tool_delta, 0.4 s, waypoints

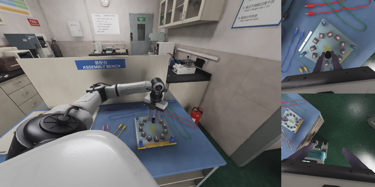R 311 50 -65, 0 100 0, 59 0 -81, 128. L 86 475 430, 0 100 -1, 80 -1 -61, 25. Base. Head 54 32. Camera 575, 0 53 85, 100 0 0

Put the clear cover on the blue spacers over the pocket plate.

R500500500 L500500504500500500475 B500500500 E497500
